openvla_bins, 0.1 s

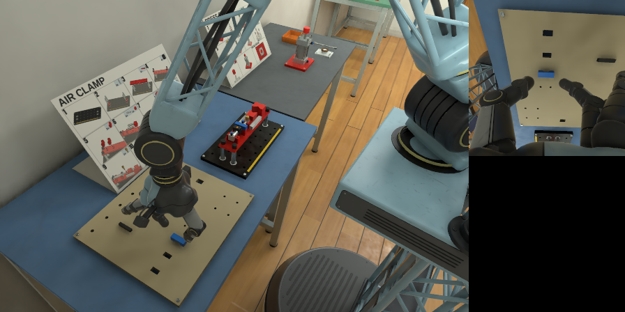R -139 169 719, -4 73 69, -86 -37 34, 49, tips 0 -37 176, 30 125 157, 0 35 178, -30 125 157. Camera 1547, 5 -73 -68

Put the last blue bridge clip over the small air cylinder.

128 129 128 128 128 128 82 128 128 128 128 128 128 128 128 128 128 128 128
